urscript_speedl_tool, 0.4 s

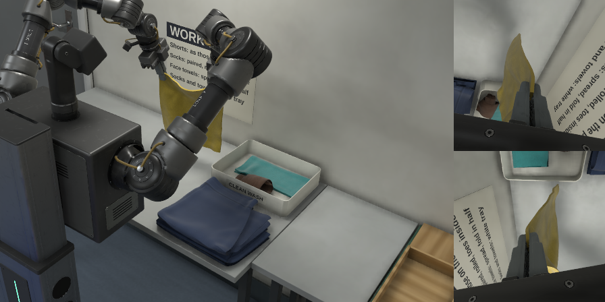R 20 760 1574, 2 93 37, -39 35 -85, 3. L -176 765 1661, 29 93 22, 39 -33 86, 3. Base. Camera 1847, 3 54 84, 100 -5 0

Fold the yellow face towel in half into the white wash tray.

speedl(in_tool([0.003, 0.000, 0.002, -0.01, -0.01, 0.00]), a=5) # right
rq_move(255) # right
speedl(in_tool([-0.002, 0.003, -0.003, -0.01, 0.02, -0.01]), a=5) # left
rq_move(255) # left
set_base([0.000, 0.000, 0.000])
